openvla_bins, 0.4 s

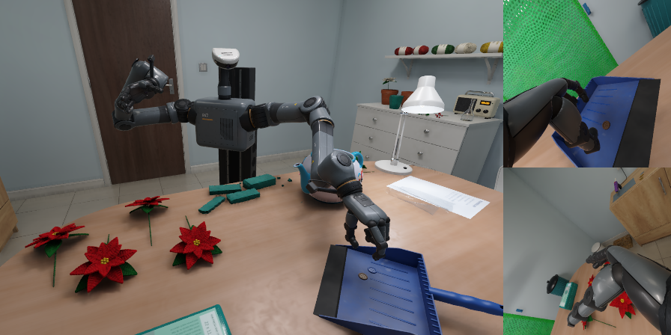R -359 -235 822, 56 46 -69, -82 42 -39, 96, tips 17 -13 122, 29 106 124, 6 107 125, -18 107 121. L 274 199 596, 10 99 11, -40 -6 91, 34, tips 17 -12 114, 27 -81 115, 6 -43 73, -13 -41 64. Camera 477, 2 -93 -38

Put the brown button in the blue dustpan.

128 128 128 128 128 128 255 128 128 128 128 128 128 128 128 128 128 128 128 119 70 140 92 133 112 183 128 142 129 129 114 130 128 128 129 128 128 129
